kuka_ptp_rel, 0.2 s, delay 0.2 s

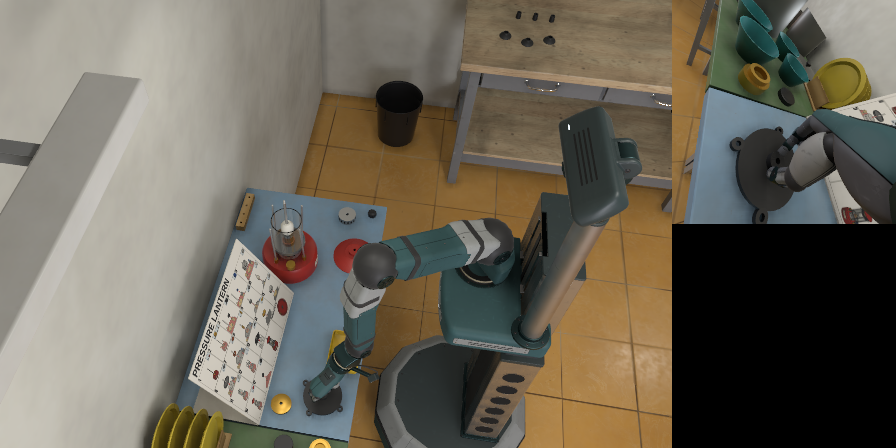R joints -36 63 118 -39 -13, 430 277 24, 10 -10 -99, 69 72 0, 11, tips 15 28 124, 15 63 125, 7 43 69. Torso joints 785. Base. Camera 280 920 1763, 10 -57 -81, -99 -16 0

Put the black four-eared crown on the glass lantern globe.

PTP_REL {A1 0.05, A2 -1.39, A3 0.84, A4 0.55, A5 -0.04}
GRIP(0.0)
